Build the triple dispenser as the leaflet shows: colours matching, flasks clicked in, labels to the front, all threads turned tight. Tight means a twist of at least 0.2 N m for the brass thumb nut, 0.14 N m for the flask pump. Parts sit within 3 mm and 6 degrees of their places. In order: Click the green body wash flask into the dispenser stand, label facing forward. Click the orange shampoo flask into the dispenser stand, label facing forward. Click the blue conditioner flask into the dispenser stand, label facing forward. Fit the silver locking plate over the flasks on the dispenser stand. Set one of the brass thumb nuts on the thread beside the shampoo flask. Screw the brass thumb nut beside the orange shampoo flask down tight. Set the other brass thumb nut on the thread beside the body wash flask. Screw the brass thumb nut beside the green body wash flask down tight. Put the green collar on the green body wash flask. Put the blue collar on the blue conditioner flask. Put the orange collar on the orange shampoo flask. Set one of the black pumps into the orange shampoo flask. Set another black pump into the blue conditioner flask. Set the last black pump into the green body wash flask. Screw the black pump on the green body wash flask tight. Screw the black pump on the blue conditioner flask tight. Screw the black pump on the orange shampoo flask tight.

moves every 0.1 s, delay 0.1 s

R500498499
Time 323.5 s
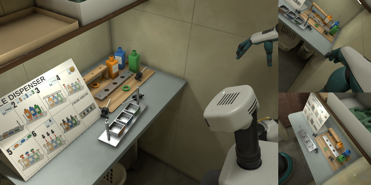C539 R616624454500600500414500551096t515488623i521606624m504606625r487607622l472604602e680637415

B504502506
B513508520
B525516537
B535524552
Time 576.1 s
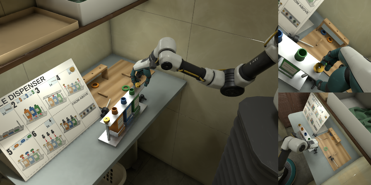C539 R506666474500600500409500542030t515525624i525572626m506568625r490540566l479539560e600649450

R489496494i499496499
R485494476i500499500
R489496477i500501500m500501500
R496500490
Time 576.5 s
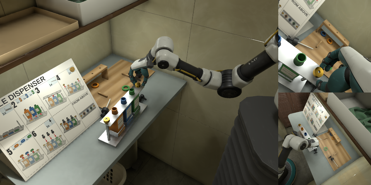C539 R503665473500600500409500542028t515525625i523567625m506568625r490540566l479539560e596649447

R501502499i500501500
R502502501
hold
hold
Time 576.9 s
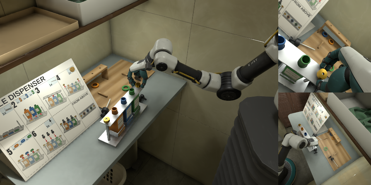C539 R501666470500600500409500543029t515525625i524568625m506569625r490540566l479539560e595650445

R500499498
Rt500499500
hold
hold
R500499499
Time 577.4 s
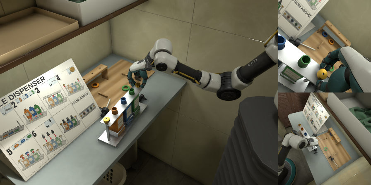C539 R501666470500600500409500542029t515525624i524569625m506569625r490540566l479539560e595650444

R500500499
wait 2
Rt500510500i500495500m500490500
hold
R500500499t500506500i500495500m500495500
Rt500500499i500495500m500500499
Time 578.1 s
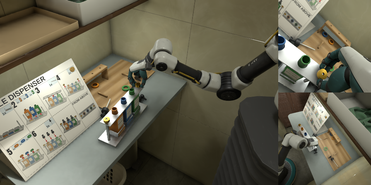C539 R501666470500600500409500543021t515528625i524565625m506563626r490540566l479539560e595650444

Rt501511497i500496499m500494498
Rt503529490i498489496m499486494r500501498l500500498
Rt506544479i497482492m499480490r500500497
Rt506547475i497480491m499479488r500500497l501500497
